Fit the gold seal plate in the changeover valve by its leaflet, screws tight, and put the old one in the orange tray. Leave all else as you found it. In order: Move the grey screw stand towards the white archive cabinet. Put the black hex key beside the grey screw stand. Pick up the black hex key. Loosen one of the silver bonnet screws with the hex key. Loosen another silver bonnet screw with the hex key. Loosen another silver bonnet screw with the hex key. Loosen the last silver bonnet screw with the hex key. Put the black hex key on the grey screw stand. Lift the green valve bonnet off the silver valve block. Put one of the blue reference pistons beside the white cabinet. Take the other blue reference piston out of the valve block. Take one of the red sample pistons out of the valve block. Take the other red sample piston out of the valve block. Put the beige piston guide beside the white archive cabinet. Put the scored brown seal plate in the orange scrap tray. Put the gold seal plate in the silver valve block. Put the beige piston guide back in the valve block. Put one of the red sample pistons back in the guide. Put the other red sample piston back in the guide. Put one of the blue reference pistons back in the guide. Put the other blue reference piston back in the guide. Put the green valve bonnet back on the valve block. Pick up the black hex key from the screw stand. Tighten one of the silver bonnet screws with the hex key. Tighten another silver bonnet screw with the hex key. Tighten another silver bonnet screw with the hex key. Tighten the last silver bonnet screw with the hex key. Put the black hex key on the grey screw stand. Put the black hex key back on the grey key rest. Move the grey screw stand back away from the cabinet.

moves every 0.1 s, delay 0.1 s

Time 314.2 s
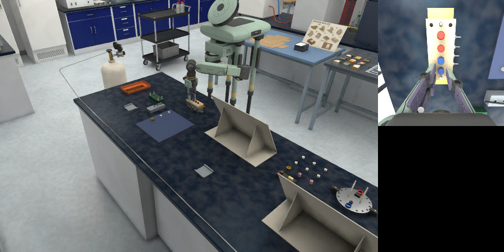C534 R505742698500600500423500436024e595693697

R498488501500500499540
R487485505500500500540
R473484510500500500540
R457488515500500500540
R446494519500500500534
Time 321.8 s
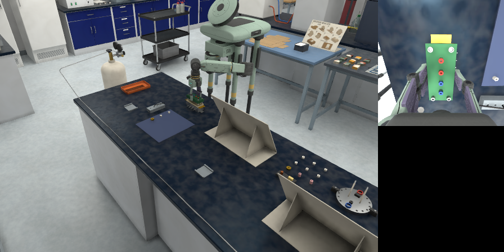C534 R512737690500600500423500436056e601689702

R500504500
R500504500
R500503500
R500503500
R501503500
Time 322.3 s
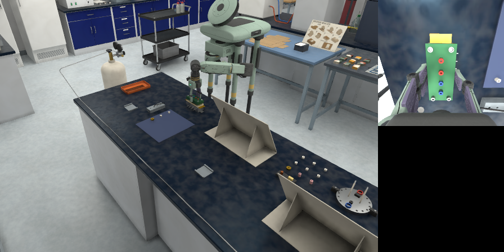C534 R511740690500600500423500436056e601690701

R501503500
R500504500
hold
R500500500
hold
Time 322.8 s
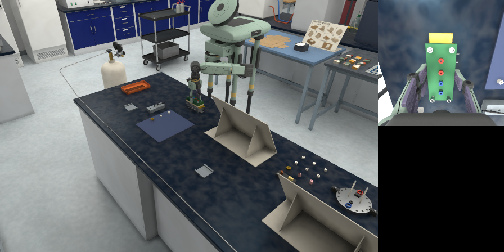C534 R512742690500600500423500436056e601691701

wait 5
R500500500500500500510
hold
hold
hold
hold
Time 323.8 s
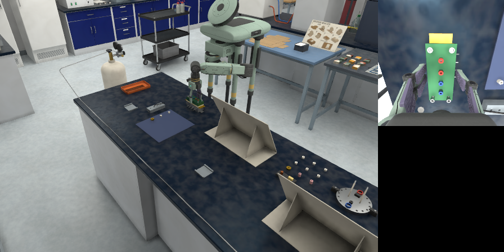C534 R512742690500600500423500436066e601691701

hold
R500494500
R500487500
R500480500
R497476500500499500500
R485477499501490500500
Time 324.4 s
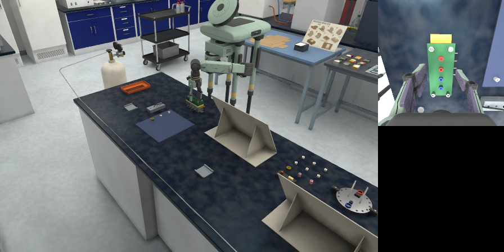C534 R512737690500600500423500436066e601689702

R470482498501480500500
R452489497501471501500
R441495496501466502500
R434498495500462502500e442492478
R434499495500462502500e440508476
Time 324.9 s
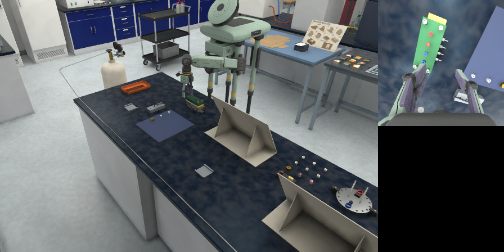C534 R493729689498600501454501411066e584677696

R432501495500461503500e439508481
R432502495499461503500e439499490
R433505495499462503500e440505493
R436510495499464503500e442510495
R446516495498467503500e451509499
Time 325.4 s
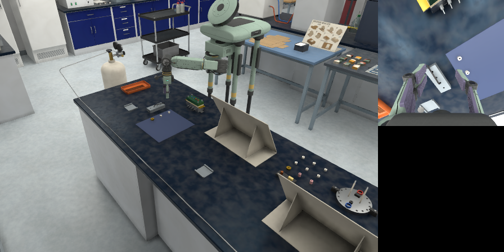C534 R458729686495600499522500402066e551679688

R458519497498473502500
R473519498498480502500
R485517498499486502500
R495511498499493501500
hold
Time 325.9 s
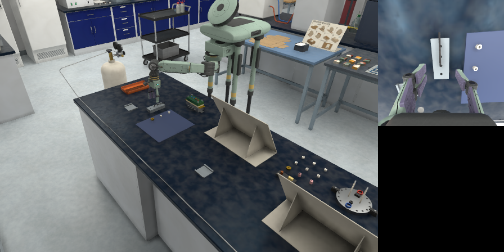C534 R438738685494600495562500421066e533683688

hold
hold
hold
R501505501500500501460
R502509502499500502460
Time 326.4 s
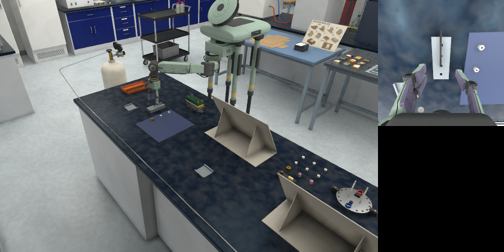C534 R438739684493600494563500423066e532683688

R502513502498500502460
R502515502498500502460
R502516502499500502460
R501514501499500502468
R500510500
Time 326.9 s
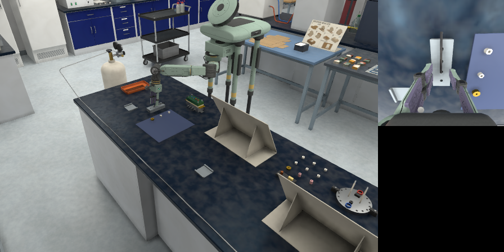C534 R439747685490599492564500423033e535685687

R499508500
hold
R500501500
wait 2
R500500500500500500486
hold
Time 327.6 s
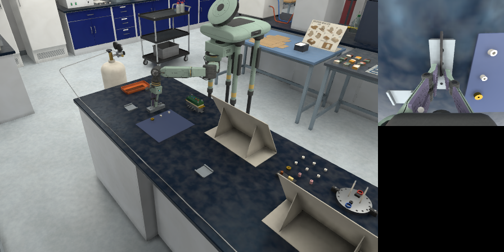C534 R439749685489599491564500423014e536687686

hold
hold
hold
hold
hold
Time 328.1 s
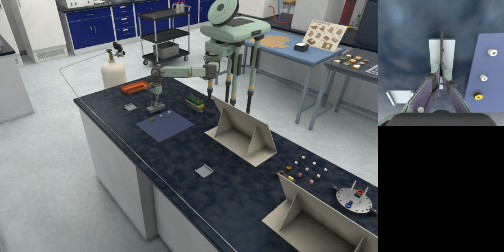C534 R439749685489599491564500423005e536687686

hold
hold
hold
R499494498503500496500
R499487497506500493500
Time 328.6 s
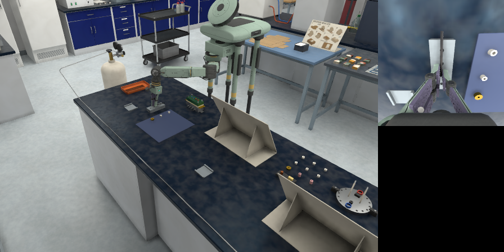C534 R439749685489599491564500423004e536687686

R499484499504500495500
R500484500501499498500
R502483500500493499500
R504481501501485499500
R512476503501476500500
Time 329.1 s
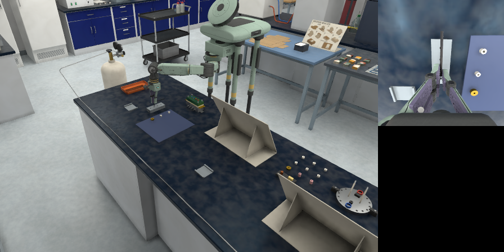C534 R439741685497600497567500426004e532684688

R523471504500468500500e519485502
R536470505501460499500e530488500
R545473507502454499500e537493499
R551478509502451499500e544495500
R553483509502451499500e548488506
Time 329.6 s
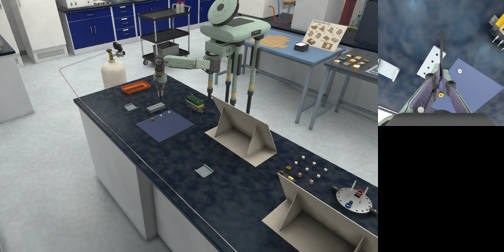C534 R453727687498600496598501480004e544677689

R556488509502450499500e550495506
R556492510502450499500e552499508
R556497510502451500500
R552499509502455500500
R544503508502461500500e545499517
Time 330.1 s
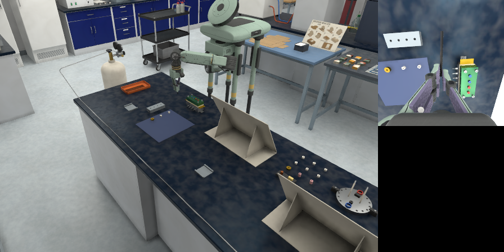C534 R482721692500600498576501564004e572673693

R536508506502467500500e535512509
R525511504501475500500e524511506
R515511502501483500500
R506510501
R501509500500497500500
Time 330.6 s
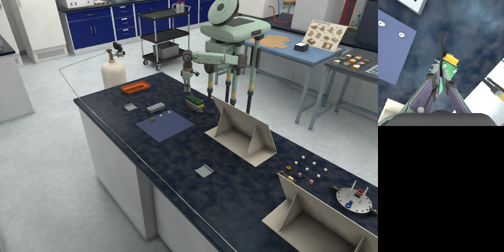C534 R499725695500600500532500595004e589675700

R500506500
hold
hold
hold
hold
R497501503
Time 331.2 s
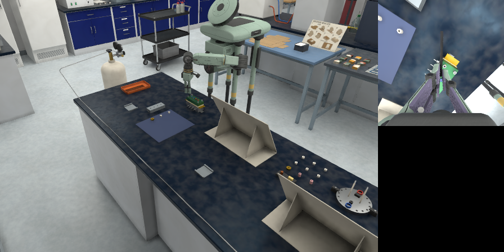C534 R499728695500600500529500596004e589676700

R494501505501501499500
R495502505
R497502503500500500500
R499503502
R500504501
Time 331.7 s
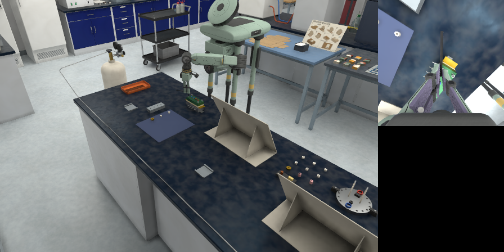C534 R498728697500600500530500595004e587675699

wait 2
R500500500
R500499501
R500499502
R501500502
R501502501
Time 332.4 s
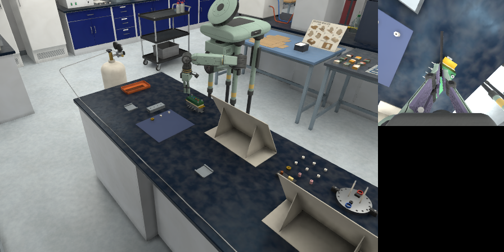C534 R498729698500600500530500595004e588675699

R500504500
hold
hold
hold
R500500501500514500500
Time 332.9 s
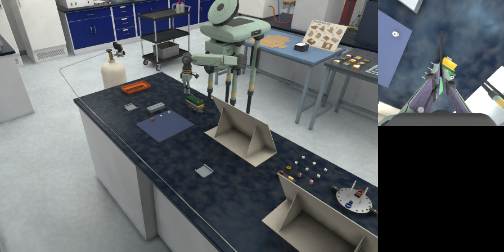C534 R498730698500600500530500595004e588675699

R501500502500529500500
R502500502500544500500e499523490
R502500503500554500500
R503501502501559500500e499523491
R503501502501560500500e501512496
